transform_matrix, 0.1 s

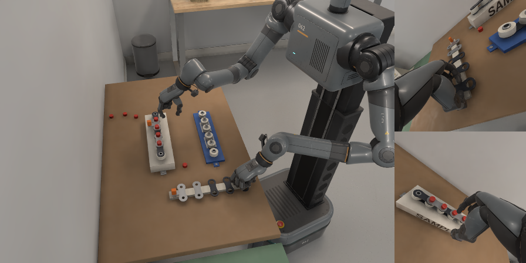R 619 -202 154, -1 -2 -100, 93 -35 0, 27, tips 17 16 123, 26 76 125, 6 44 75, -13 40 67. L 471 159 11, 1 1 -100, -100 10 0, 8, tips 17 -29 108, 26 -64 109, 6 -43 75, -13 -40 67. Base. Camera 942 764 1012, -30 -66 -69, -90 43 -2
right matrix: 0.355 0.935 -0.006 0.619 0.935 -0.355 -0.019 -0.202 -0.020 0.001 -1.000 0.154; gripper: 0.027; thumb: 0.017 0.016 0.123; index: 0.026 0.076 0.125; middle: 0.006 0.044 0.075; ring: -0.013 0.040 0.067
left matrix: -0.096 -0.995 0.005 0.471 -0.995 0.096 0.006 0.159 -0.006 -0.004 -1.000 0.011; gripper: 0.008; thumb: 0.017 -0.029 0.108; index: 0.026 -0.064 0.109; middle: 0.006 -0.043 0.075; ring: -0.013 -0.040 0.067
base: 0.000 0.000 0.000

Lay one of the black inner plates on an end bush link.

right matrix: 0.355 0.935 -0.007 0.620 0.935 -0.355 -0.019 -0.201 -0.020 0.000 -1.000 0.153; index: 0.026 0.077 0.125; ring: -0.013 0.040 0.066
left matrix: -0.096 -0.995 0.002 0.470 -0.995 0.096 0.007 0.160 -0.007 -0.002 -1.000 0.009; gripper: 0.011; thumb: 0.018 -0.026 0.107; index: 0.026 -0.063 0.109
